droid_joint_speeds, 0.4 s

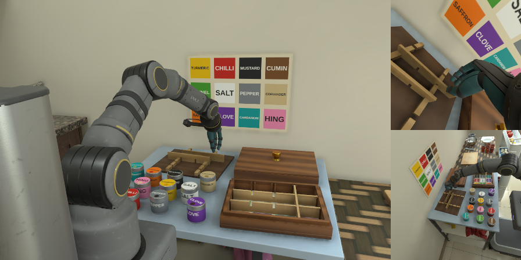R joints -3 54 -18 68 33 22 -23, 685 -61 61, 5 0 -100, 99 -10 5, 13, tips 13 26 105, 18 52 105, 3 52 105. Torso joints 517. Base. Camera -365 -323 478, 91 29 -30, 29 -95 -3

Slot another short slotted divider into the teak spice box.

[0.04, 0.09, 0.07, 0.02, 0.02, -0.14, -0.06, 0.84, 0.000, 0.000, 0.000, 0.000, 0.000, 0.000, 0.000, 0.000, 0.000, 0.000, 0.000, 0.000, 0.000]
